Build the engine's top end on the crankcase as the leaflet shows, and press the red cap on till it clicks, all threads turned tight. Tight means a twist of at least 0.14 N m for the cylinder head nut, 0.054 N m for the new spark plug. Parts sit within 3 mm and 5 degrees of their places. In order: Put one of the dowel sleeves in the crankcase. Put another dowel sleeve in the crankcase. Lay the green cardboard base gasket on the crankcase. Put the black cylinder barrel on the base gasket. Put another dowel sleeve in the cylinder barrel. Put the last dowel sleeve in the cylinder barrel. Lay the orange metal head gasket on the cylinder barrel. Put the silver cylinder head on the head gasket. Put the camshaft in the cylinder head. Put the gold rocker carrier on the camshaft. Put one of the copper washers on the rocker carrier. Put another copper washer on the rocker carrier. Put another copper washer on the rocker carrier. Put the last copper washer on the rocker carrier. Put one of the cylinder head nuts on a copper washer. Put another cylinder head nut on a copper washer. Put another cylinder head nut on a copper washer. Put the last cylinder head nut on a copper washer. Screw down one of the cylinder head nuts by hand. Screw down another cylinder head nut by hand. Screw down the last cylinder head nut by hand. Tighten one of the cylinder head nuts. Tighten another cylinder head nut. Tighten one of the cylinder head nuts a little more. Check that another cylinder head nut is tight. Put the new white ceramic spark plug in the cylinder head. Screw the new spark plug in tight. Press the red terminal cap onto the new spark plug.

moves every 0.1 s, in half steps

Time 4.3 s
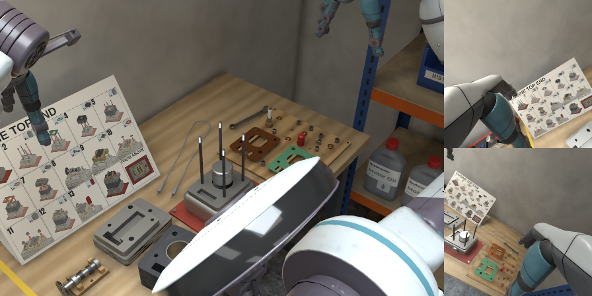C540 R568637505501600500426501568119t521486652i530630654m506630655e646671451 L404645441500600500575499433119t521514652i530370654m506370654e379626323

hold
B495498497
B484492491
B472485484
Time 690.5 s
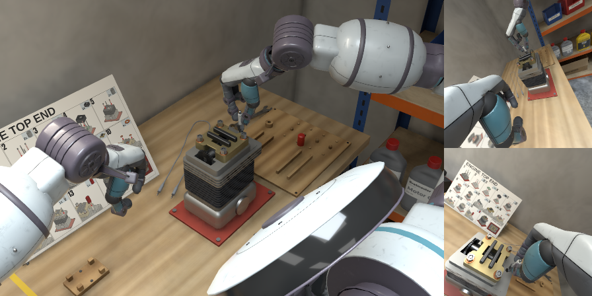C540 R509681492500600500424500565000t521543653i524570656m509556579e642646462 L451686430500600499474499404012t524465634i526419636m509446593e381658313

R500510498503500506500
R500510498
R500508500
R500508500
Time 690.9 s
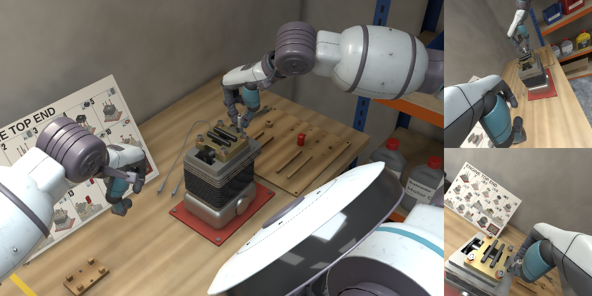C540 R508683492497600501424497565000t521543653i524570656m509556579e643648462 L452686430500600499474499404012t524465634i526419636m509446593e381658313

R500508500
R500506500
R500506500
R500506500
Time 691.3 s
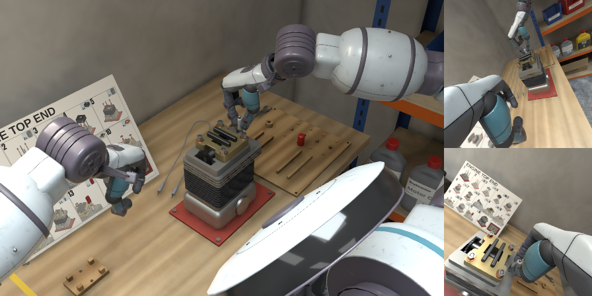C540 R508684492497600501424498565000t521543653i524570656m509556579e643649462 L451686430500600499474499404012t524465634i526419636m509446593e381658313

R500506500t502508498
R500506500
R500506500
R500506500
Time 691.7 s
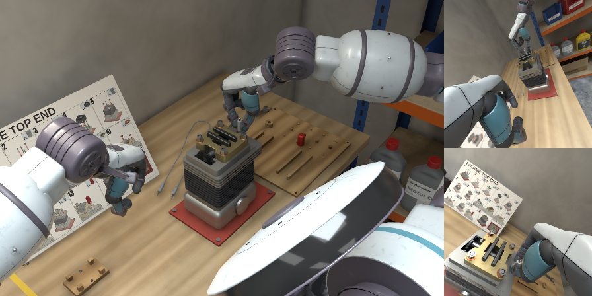C540 R508686492497600501424497565000t522543653i524570656m509556579e643649462 L451686430500600499474499404012t524465634i526419636m509446593e381658313

R500504500
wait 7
Rt501505498i501495498
Rt500501500i500499500
Rt500499500i500501500
hold
Rt500499500i500501500
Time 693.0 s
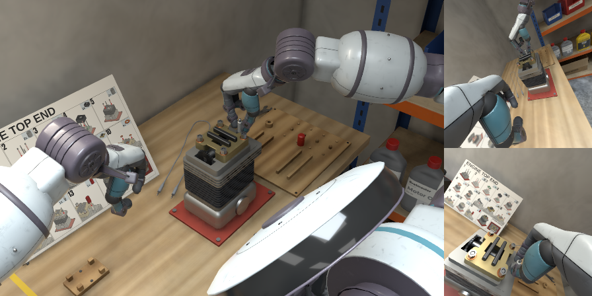C540 R508686492497600501424497565002t522541654i524571656m509556579e643650462 L451686430500600499474499404012t524465634i526419636m509446593e381658313

Ri500501500
Rt500496500i499504500
Rt500495499i499507499m500498504
Rt500497499i499505499m500498506
Rt500501500m500499509
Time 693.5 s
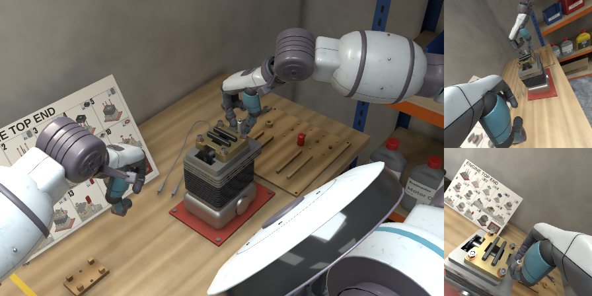C540 R508686492497600501424497565008t522537653i524576655m509554583e643650462 L451686430500600499474499404012t524465634i526419636m509446593e381658313

Rt500503500m500500507
Ri500499500m500500506
Rm500500503
Rm500500503
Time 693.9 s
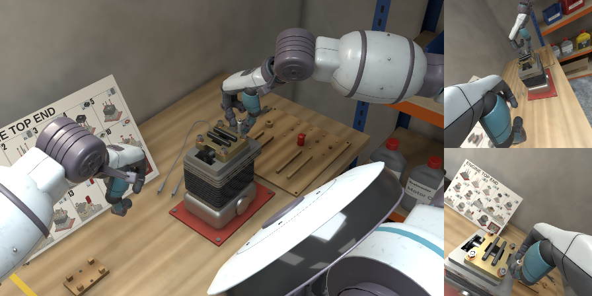C540 R508686492497600501424497565005t522540653i524576655m509554591e643650462 L451686430500600499474499404012t524465634i526419636m509446593e381658313

Rm500501502
hold
R502506500497500496500
R502508502497500494500
R502506502
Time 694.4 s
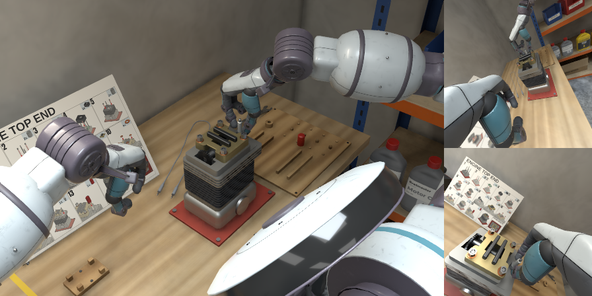C540 R509687492500600500424500565005t522540653i524576655m509555593e643649462 L451686430500600499474499404012t524465634i526419636m509446593e381658313

R500502500500500498500
hold
R500500500
Rt499502500i500498500
Rt500504500i501495500
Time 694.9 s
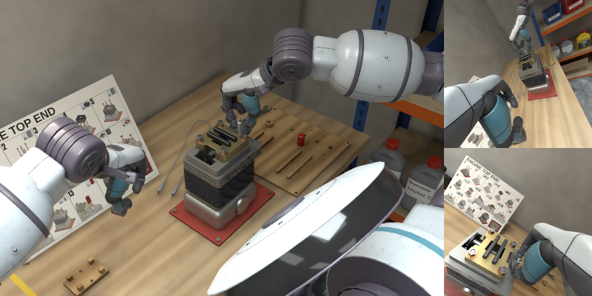C540 R509687492500600499424500565005t522540653i524575655m509555593e642648462 L451686430500600499474499404012t524465634i526419636m509446593e381658313

Rt500504500
Rt500504500i501495500
Rt500501500i499500500
Rt500502499i500497499
Rt501506498i501493497m500500496
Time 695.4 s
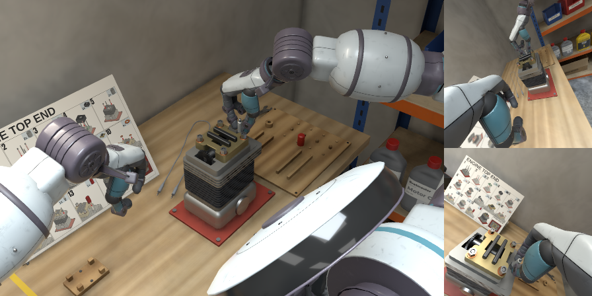C540 R509687492500600499424500565000t521543653i524572655m509555592e642648462 L451686430500600499474499404012t524465634i526419636m509446593e381658313

hold
Ri501493498m500500496
Rm500500496
Rm500500496
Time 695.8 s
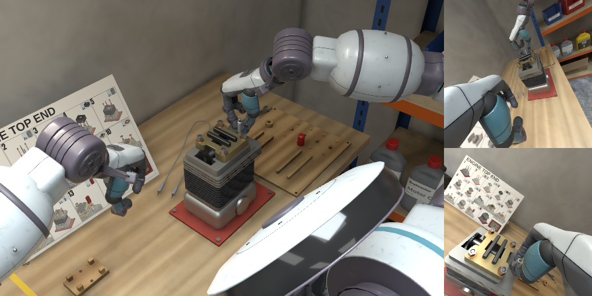C540 R509687492500600499424500565000t522544653i524571655m509555587e642648462 L451686430500600499474499404012t524465634i526419636m509446593e381658313

Rm500500496
Rm500500496
hold
Rt500506498m500500496
